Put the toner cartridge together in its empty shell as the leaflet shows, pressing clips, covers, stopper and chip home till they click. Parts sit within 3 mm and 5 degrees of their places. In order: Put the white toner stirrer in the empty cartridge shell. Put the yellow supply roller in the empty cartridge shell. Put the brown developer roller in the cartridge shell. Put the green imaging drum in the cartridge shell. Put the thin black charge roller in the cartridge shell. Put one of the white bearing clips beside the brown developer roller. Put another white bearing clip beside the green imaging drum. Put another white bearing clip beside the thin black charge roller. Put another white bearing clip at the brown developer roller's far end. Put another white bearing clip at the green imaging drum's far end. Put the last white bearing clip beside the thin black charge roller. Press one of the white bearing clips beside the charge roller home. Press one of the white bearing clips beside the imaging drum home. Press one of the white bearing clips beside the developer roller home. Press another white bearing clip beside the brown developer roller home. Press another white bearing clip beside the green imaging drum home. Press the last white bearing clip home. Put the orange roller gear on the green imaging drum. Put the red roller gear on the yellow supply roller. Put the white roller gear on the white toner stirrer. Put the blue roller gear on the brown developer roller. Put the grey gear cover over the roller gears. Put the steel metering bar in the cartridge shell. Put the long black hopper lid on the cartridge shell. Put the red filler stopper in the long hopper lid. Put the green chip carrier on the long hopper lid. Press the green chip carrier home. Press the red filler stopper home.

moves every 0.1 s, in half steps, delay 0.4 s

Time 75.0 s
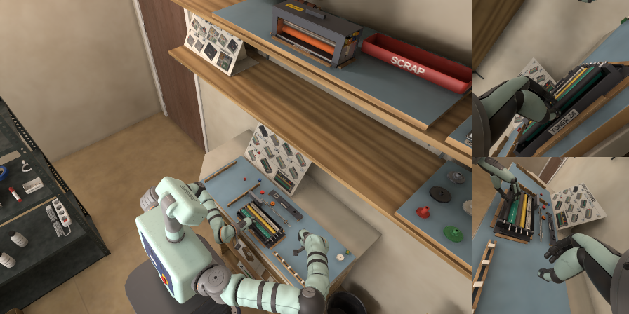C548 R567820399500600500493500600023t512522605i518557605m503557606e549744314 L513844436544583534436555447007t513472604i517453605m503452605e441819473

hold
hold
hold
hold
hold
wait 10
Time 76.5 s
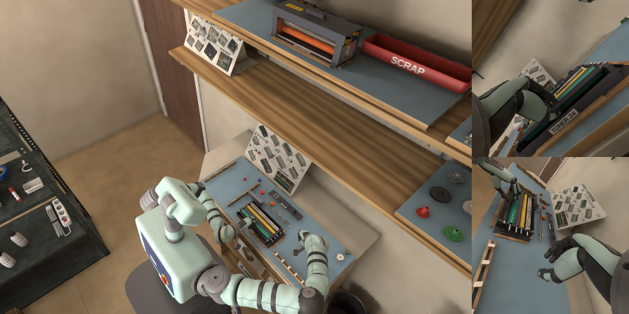C548 R567820399500600500493500600023t512522605i518557605m503557606e549745314 L513844436544583534436555447007t513471604i518453606m503452605e441819473

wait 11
L496498499t501488496i499508497m500503498
Lt500496499i500503499m500501500
L497498497t500501500i500499500m500499500
L494498498t500501500i500499500m500499500
Lt500502500i500498500m500498500
Lt500503500i500498500m500498500
Lt500506500i500497499m500496499
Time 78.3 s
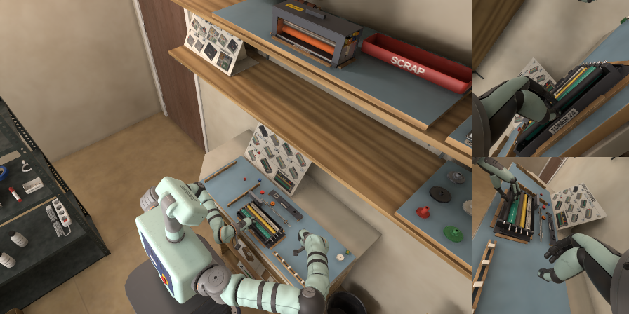C548 R567820399500600500493500600023t512522605i518557605m503557606e549745314 L513844436544583534436555447008t512472604i518452606m503451605e441819473

Lt500507500i500497499
Lt500508501i500498500m500498500
Lt499508501
Lt499508501
Lt499509502
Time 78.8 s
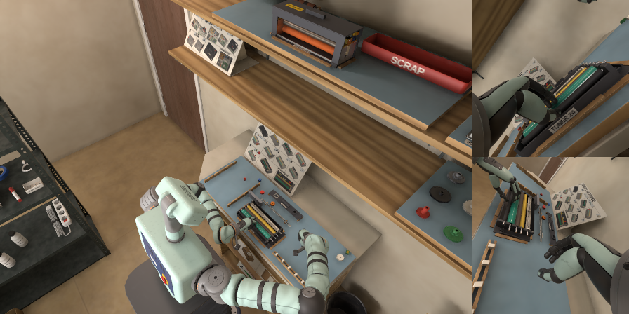C548 R567820399500600500493500600023t512522605i518557605m503557606e549744314 L513844436544583534436555447012t513472603i518448606m503447605e441819473

Lt499509502
Lt499510502
Rt500496501i499505501m500497498 Lt499510502
Rt500487502i498515502m501486488 Lt499511502
Rt500476500i496525500m501482474
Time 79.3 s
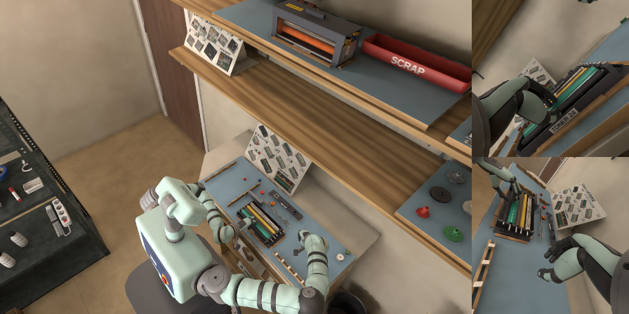C548 R567820399500600500493500600023t512522605i518557605m503557606e549744314 L513844436544583534436555447015t513474603i518447606m503446605e441819473

Rt501472498i496526497m502484465 Lt499512502
Rt501479497i497518496m501492470
Lt499513502
hold
Rm500500497 Lt499514502
hold
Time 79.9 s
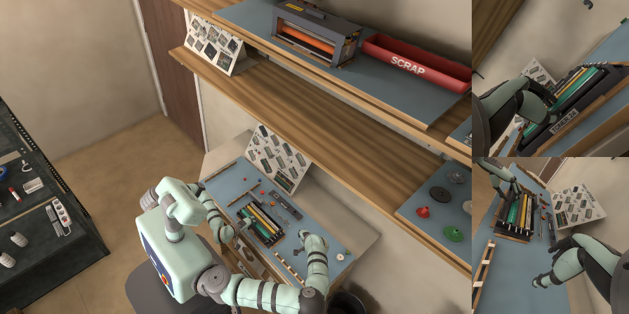C548 R567820399500600500493500600046t512501606i515580606m504539581e549744314 L513844436544583534436555447016t513474603i518447606m503446605e441819473

hold
R489502501500494500500t500504501i500497501 L494490495t499515502
R479512501500488500500t500510501i500487502 L488474493
R464522500500480500500t500515501i500482502 L487454494t499513501e503502497
R454530499500472500500t500513500 L490434500500500500500t500496500i500498500e504496501
R446538500500466500500t500511500i500488500 L489418514499504504500t501489499e500486513
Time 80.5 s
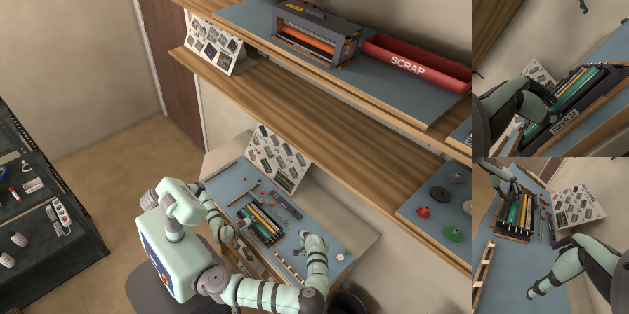C548 R567820399500600500493500600060t513490603i513589603m505537562e549744314 L513843436544583534436555447016t513475604i518447606m503446605e441819473

R443542500500462500500t500511500i500489500 L482414532497510507500t501488499e491470537
R440542501498462499500t500513500i500489500 L469428555497516510500i500500499e471442571
R442542502500464500500t500511500i500488500 L459448573497522516500e444408598
R445540502500466500500t500509500i500494500 L453468583496526520500e415384606
R452538499500470500500t500508500i500494500 L451486586494526521500t500499500e387378592
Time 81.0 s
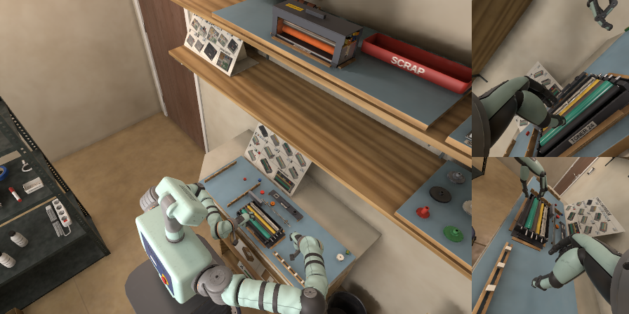C548 R557828399500600500472500596035t513506605i513570606m505537562e551749315 L510830436543585532434553447026t512484605i518445606m503446605e440819474

R466532498500478500500t500503499i500494499 L451494586494526521500e369382567
R478522498500488500500t499501500i499497500 L452494585494528521500
R488510498500494500500t500502499i500497499 L454496586494528521500
Rt500508498i501493498m500500499 L454498586494528521500
Rt500501500i500500499m500500501 L452498588494528521500
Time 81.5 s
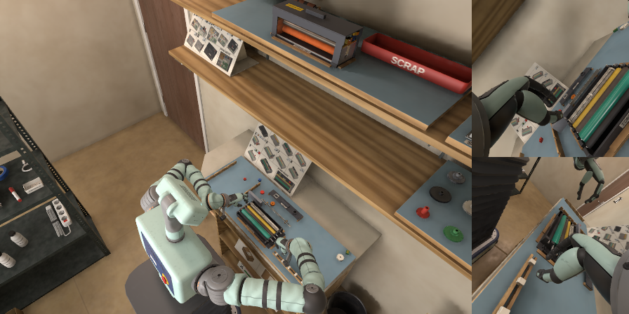C548 R543840399501600500442500582013t513521605i513557606m505536562e554757320 L500819455535592521417540461018t513477605i518445605m503446605e422795497

Rt500500501i500503501m500500501 L454496589494528521500
Ri499505501m500500501 L454498589494528521500
L457498586494526521500
L461498577496524517500
L467500563496520515500
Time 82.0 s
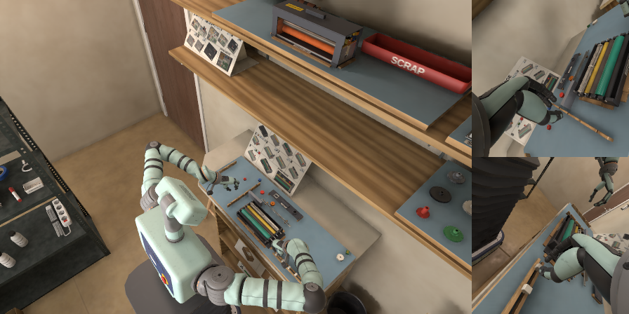C548 R540844399500600500437500578004t513527603i514549604m505536562e554760322 L487818477520598509404521484018t513476605i518445605m503446605e389768501

L476504542497516510500
L484506523498510506500
L491504511
L496500502500502503500
hold
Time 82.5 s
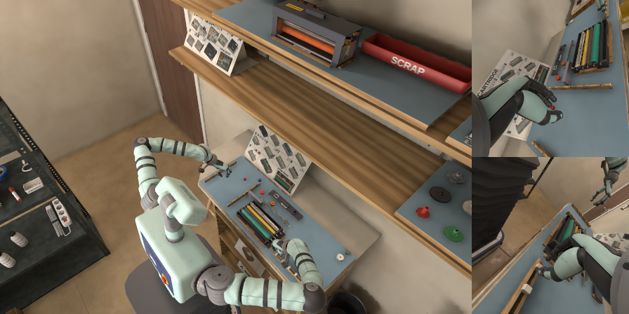C548 R540844399500600500437500578008t513525605i513554605m505537563e554760322 L476819499504600501400504506018t513476605i518445605m503446605e380758497

hold
hold
hold
hold
L500498497
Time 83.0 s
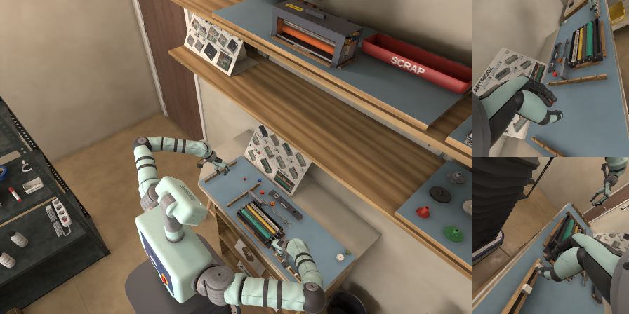C548 R540844399500600500437500578008t513525605i513554605m505537563e554760322 L474820503501600500401501511018t513476605i518445605m503446605e380759497

hold
L500498497
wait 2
R500506497
R503514497
R503516497
R501514498
R500508497
hold
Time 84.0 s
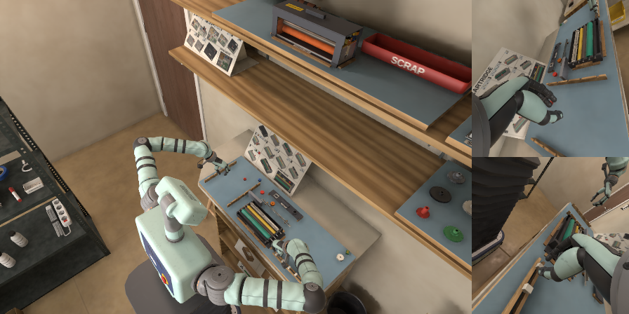C548 R540845399500600500437500578008t513525605i513554605m505537563e554760322 L474820502501600500401501511018t513476605i518445605m503446605e380759497

hold
Rt500505499i500498500
Rt500507500i500496501
hold
Rt500505500i501495500
Rt500505500i501493500
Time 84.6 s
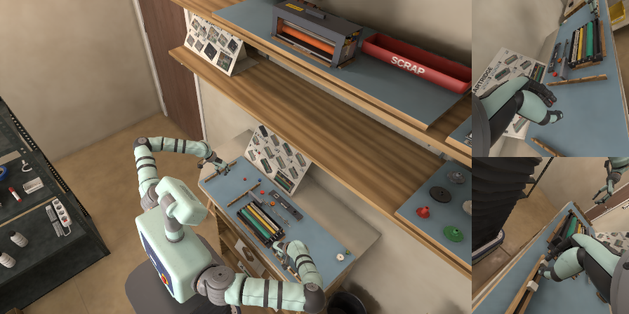C548 R541848399500600500437500578008t513525605i513554605m505537563e555762323 L474820502501600500401501511018t513476605i518445605m503446605e380759497

Rt500502499i501496499
Rt500506498i501492497m500500498
Rt500508497i501491496m500500497
R498496499t501512497i502491497
R498482499t501511497i502490497m500500497
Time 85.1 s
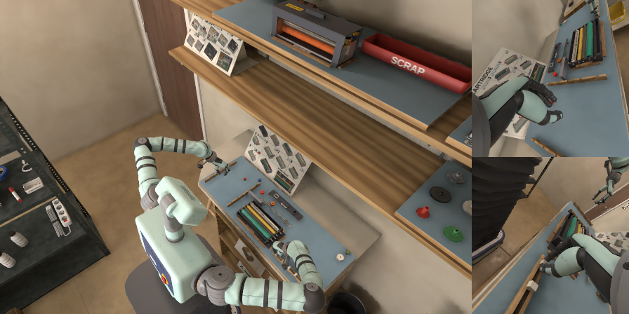C548 R541848399500600500437500578000t513531605i513550607m505537563e555762323 L474820502501600500401501511018t513476605i518445605m503446605e380759497

R496468502m500500497
R486456520
R473452543m500500497e502472535
R460464565e504474565
R451478583e504488588
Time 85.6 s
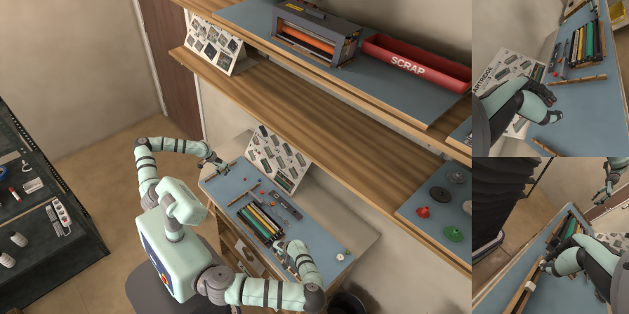C548 R541845399501600500437500578000t513532605i514549607m505537559e554762322 L474820502501600500401501511018t513476605i518445605m503446605e380759497

R447488591m500500498e499490597
R444496591e492494602
R446496590e485498601
R446496590e479500596
R444498588e472504595
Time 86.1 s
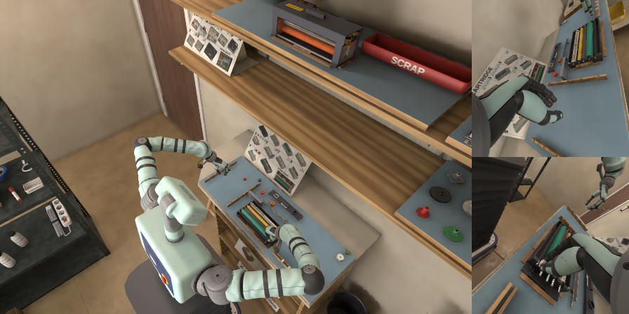C548 R531837416500600499437501578000t513532605i514549607m505537556e555755335 L474820503500600500401501511018t513476605i518445605m503446605e380759497

R446498590e466508593
R448498587e462512585
R451498583t502510497m500501500e459516580
R454500576e459520570
R460504565e461526561
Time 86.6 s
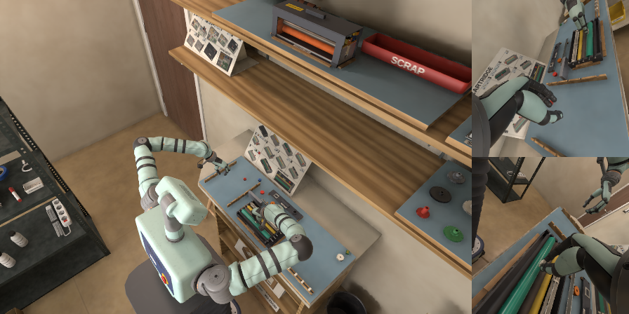C548 R517837441500600499437501578000t513532605i514549607m505537554e550754362 L474820503501600500401501511018t513476605i518445605m503446605e380759497

R471504546
R484506526
R492504509
hold
hold
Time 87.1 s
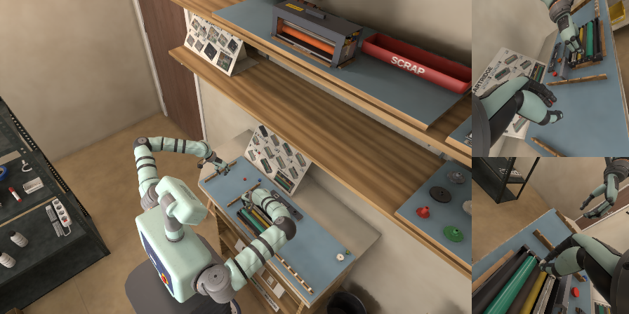C548 R505838462500600499437501578000t513532605i514549607m505538554e539758383 L474820503501600500401501511018t513476605i518445605m503446605e380759497

hold
hold
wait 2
R501498496t503510497
hold
R501496496
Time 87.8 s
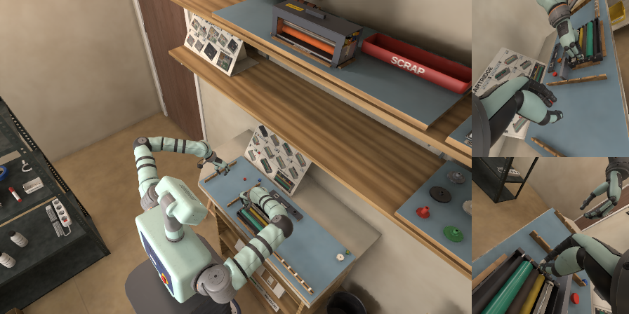C548 R503839465501600500437500578000t513532605i514549607m505538554e537760386 L474820503501600500401501511018t513476605i518445605m503446605e380759497

hold
hold
R503498497503502503500
R505498497505504507500
R505498497505504507500
R505502497503502505500
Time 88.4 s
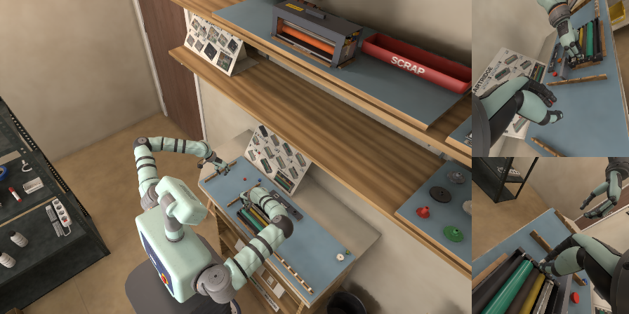C548 R504839464501600500437500578000t515532605i514549607m505538554e537760386 L474820503501600500401501511018t513476605i518445605m503446605e380759497

R503506497
R500508497
R497506497
Rt500509497
hold
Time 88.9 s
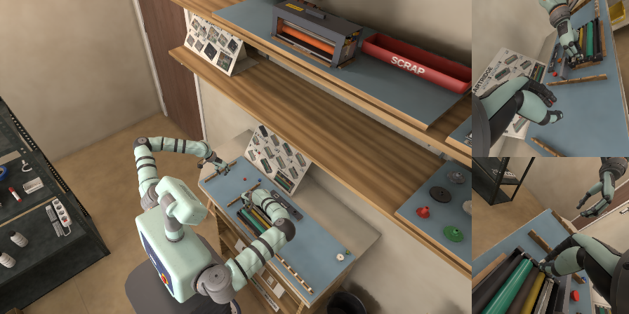C548 R505840464496600503439495579000t515532605i514549607m505538554e539763384 L474820503501600500401501511018t513476605i518445605m503446605e380759497

hold
hold
Rt500505499i500494499
R500496497t501500500i500500501
Rt500499500i500501500
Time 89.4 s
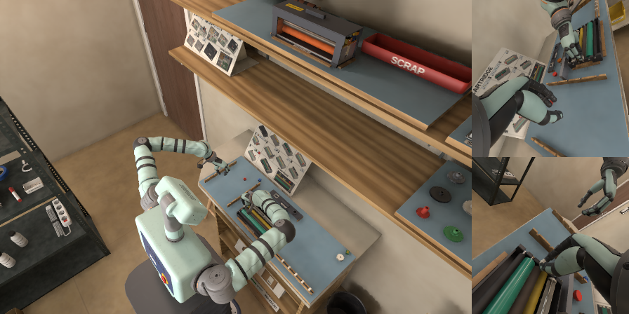C548 R505841464496600503439495579000t514532605i514549607m505538554e539764384 L474820503501600500401501511018t513476605i518445605m503446605e380759497

Rt500498500i500501500
Rt500498499i500503499
Rt500498499i500504499
Rt499493499i499509498m500499503
Rt499495500i499506499m500499504
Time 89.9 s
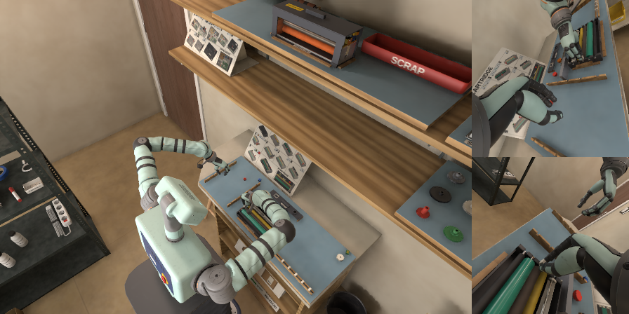C548 R505841464496600503439495579000t514531605i514549607m505538554e539764384 L474820503501600500401501511018t513476605i518445605m503446605e380759497

Ri499502499m500501504
Rt499499500m500501503
Ri500498500m500500502
Rm500500502
R500494497
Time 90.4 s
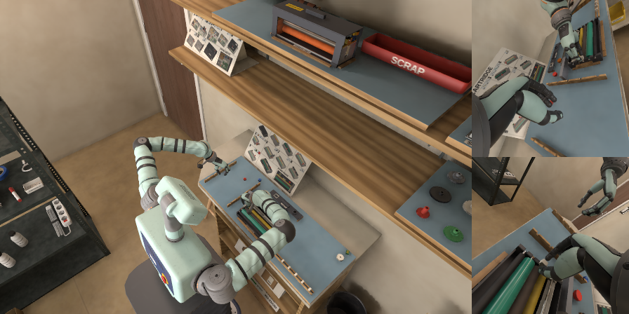C548 R505841464496600503439495579009t514525604i513556605m505537557e539764384 L474820503501600500401501511018t513476605i518445605m503446605e380759497

R500488497m500500502
R504478488
R511468473
R526470452
R542482426498500499500e536474439
R553492406e540478425
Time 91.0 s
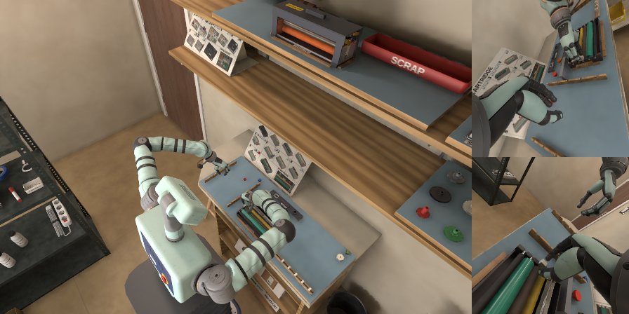C548 R505840465496600503439495579009t513524604i513555605m505537561e539764383 L474820503501600500401501511018t513476605i518445605m503446605e380759497

R555496400498500499500
R555498400497498497500
R555498400
R556498402e524506404
R558500400496498499500e517506403
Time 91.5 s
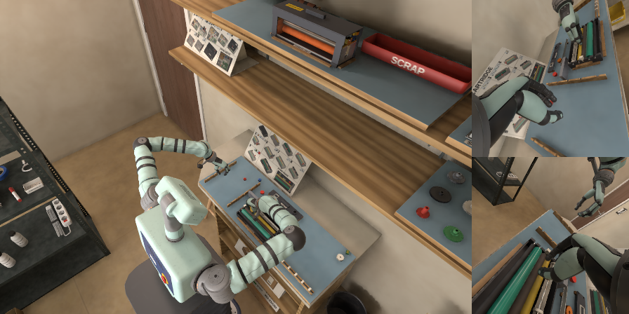C548 R513835450497600503439496579009t513524604i513554605m505537562e547756370 L474820503501600500401501511018t513476605i518445605m503446605e380759497

R556500399e509508402
R556500399497498497500e502508402
R555500400e494502408
R553504406
R547514417
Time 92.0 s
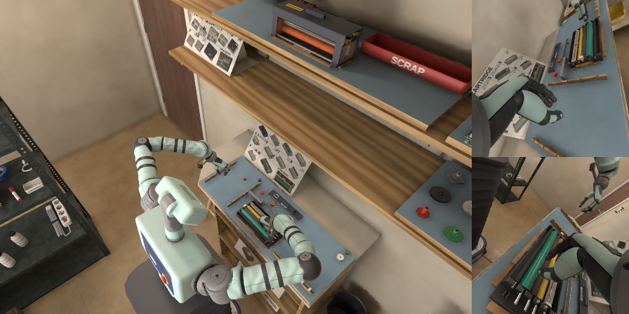C548 R528835423499600502438497579009t513524604i513554605m505537562e555755343 L474820503501600500401501511018t513476605i518445605m503446605e380759497

R539528429497498497500
R529534449
R515532471
R504522488
hold
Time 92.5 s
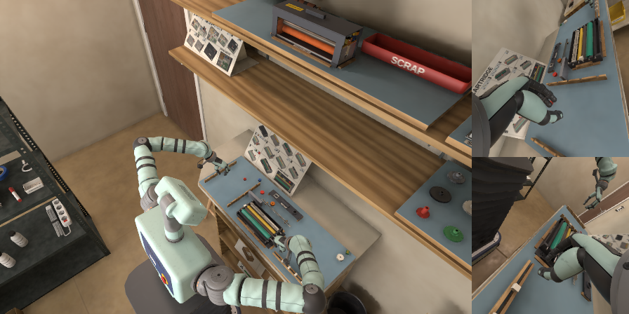C548 R543836398500600501438499578009t513524604i513554605m505537562e553757318 L474820502501600500401501511018t513476605i518445605m503446605e380759497

hold
hold
hold
hold
hold
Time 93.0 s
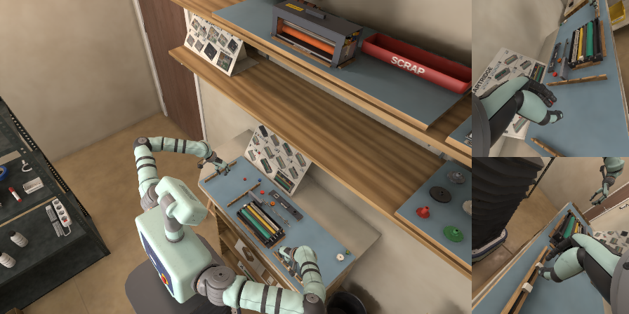C548 R547844391501600500437500578009t513524604i513554605m505537562e552761314 L474820502501600500401501511018t513476605i518445605m503446605e380759497

hold
R497498500
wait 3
R498506499
R501514498
R501516498499500502500
R500512497
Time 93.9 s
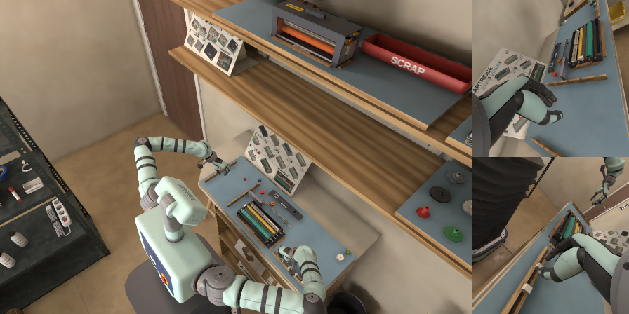C548 R547844391501600500437500578009t513524604i513554605m505537562e552761314 L474820502501600500401501511018t513476605i518445605m503446605e380759497

R498506499
hold
hold
hold
Rt500505500i500495500
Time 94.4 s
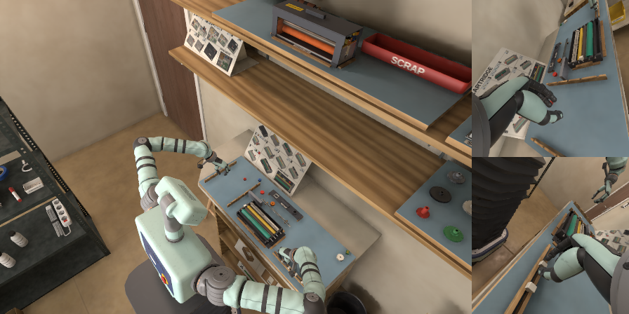C548 R547847391500600499437500578009t513524604i513554605m505537562e553763315 L474820502501600500401501511018t513476605i518445605m503446605e380759497

hold
Rt500505500i500495500
Rt500505500i501495500m500499501
Rt500504500i501495500
Rt500501500i500497500
Rt500504498i500495498m500500499
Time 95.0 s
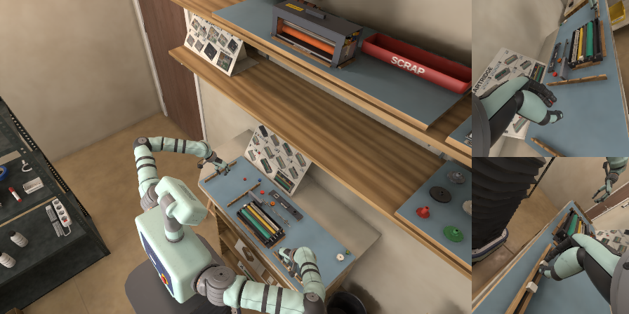C548 R547848391500600499437500578004t513528605i513551605m505537562e553763315 L474820502501600500401501511018t513476605i518445605m503446605e380759497

Rt500507497i501493497m500500497
R500490497
R498476499t501509498i501492498m500500497
R490462510t501508498m500500497e499478502
R477452528e502472517
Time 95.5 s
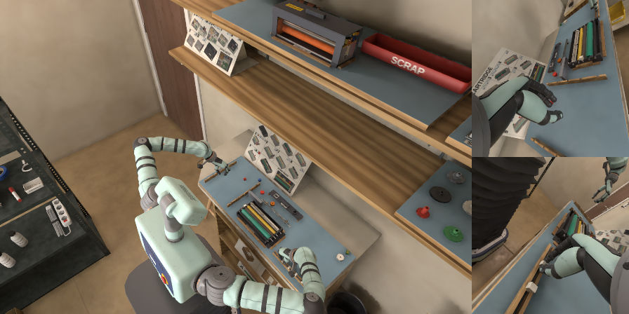C548 R547848391500600499437500578000t513530605i513548606m505536562e553763315 L474820502501600500401501511018t513476605i518445605m503446605e380759497

R465456549e507478536
R451470571m500500497e511484566
R442486582502500501500e512486581
R439492585e508492589
R441496583
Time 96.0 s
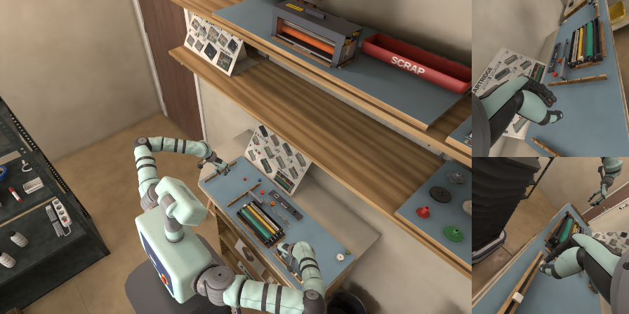C548 R544839395500600500437500578000t513531604i513548606m505536558e553759316 L474820502501600500401501511018t513476605i518445605m503446605e380759497

R439496582
R439496582
R441498583501500498500e480488602
R439498585
R439496585
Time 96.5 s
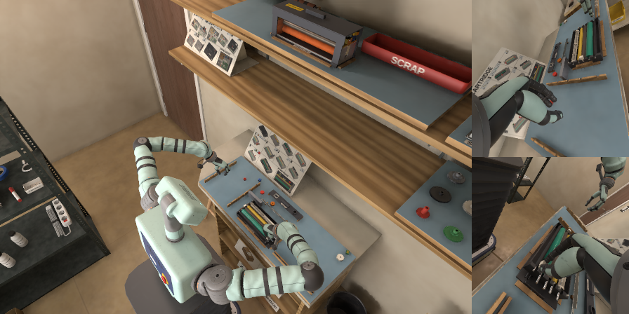C548 R529837418500600499437500578000t513531604i513548606m505537555e555755338 L474820503501600500401501511018t513476605i518445605m503446605e380759497

R442498582
R444498578
R448500574e457508576
R453502565e456508567
R463504552e465516549
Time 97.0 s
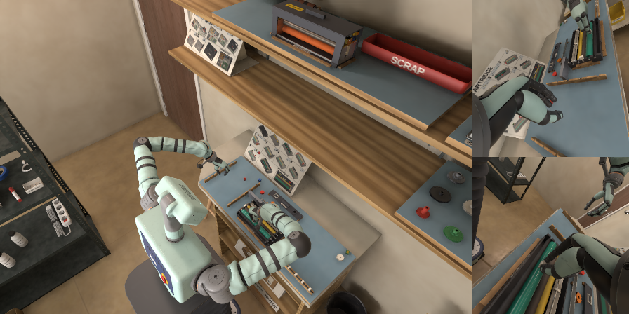C548 R512837442500600499437501578000t513531604i513548606m505537555e549753365 L474820503501600500401501511018t513476605i518445605m503446605e380759497

R475504534e479518529
R487504516e489516517
R495502503e495512509
Re499504502
hold
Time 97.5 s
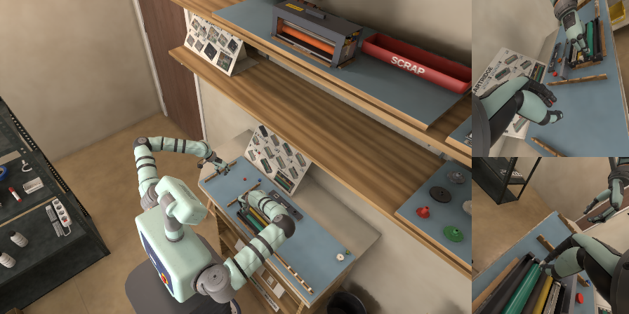C548 R500838460500600499437501578000t513531604i513548606m505537555e538756384 L474820503501600500401501511018t513476605i518445605m503446605e380759497

hold
hold
hold
hold
R503496497
hold
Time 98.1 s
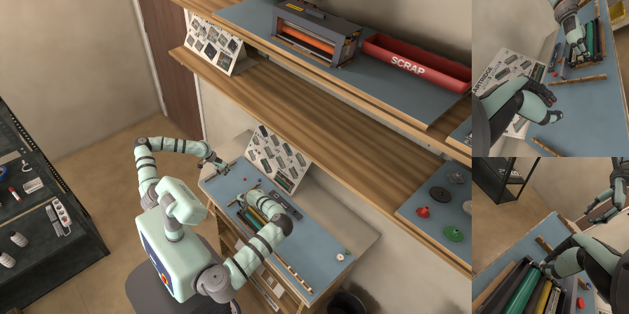C548 R499839461500600500437500578000t513531604i513548606m505537555e536757386 L474820503501600500401501511018t513476605i518445605m503446605e380759497

R501496496
hold
Rt502507498m500501499
R500498497
R500498497501504498500
R500498497503506497500
R500500497
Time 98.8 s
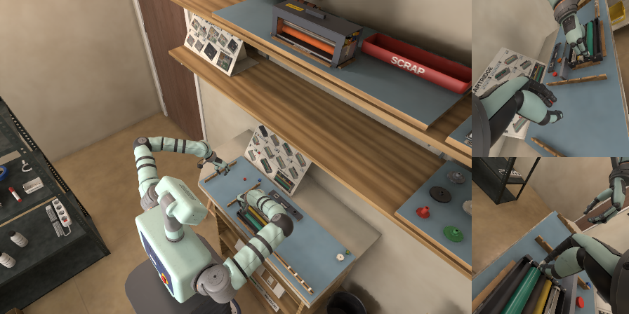C548 R500839461500600500437500578000t513531604i513548606m505537555e537757386 L474820503501600500401501511018t513476605i518445605m503446605e380759497

R501502498503502500500
R501506498
R500508497500502500500
hold
R500500497
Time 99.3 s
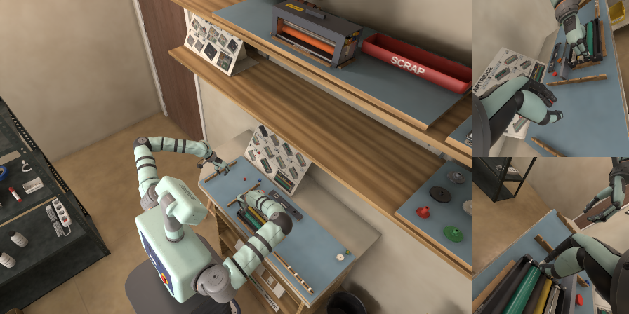C548 R500839461502600501439501579000t514530605i513547606m505538554e536755386 L474820503501600500401501511018t513476605i518445605m503446605e380759497

hold
hold
hold
Rt500504499i500496499
Rt499500500i500499500
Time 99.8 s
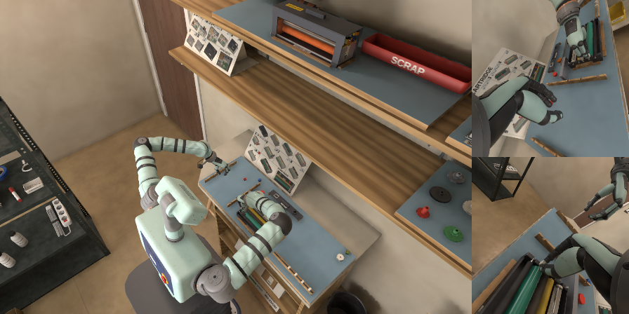C548 R500841461501600501440500580000t514530605i513547606m505538554e535756387 L474820503501600500401501511018t513476605i518445605m503446605e380759497

Rt500499500i500501500
R500498497t500498500i500502500
Rt501498500i500502500
Rt500497500i499503500
Rt500495500i499506500m500500502
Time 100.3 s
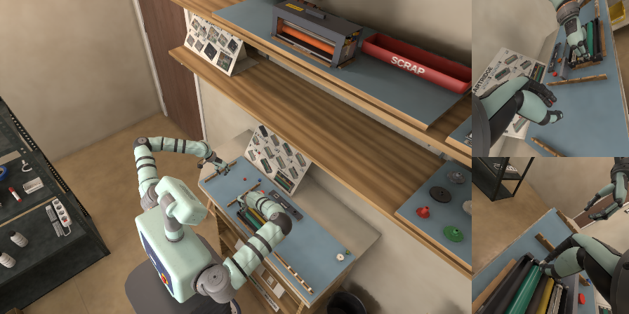C548 R500841461501600501440500580000t513530605i513548606m505538554e535756387 L474820503501600500401501511018t513476605i518445605m503446605e380759497

R498496496t499497500i499505499
Ri500503499m500498504
Rm500500503
Rm500500502
Rm500500502
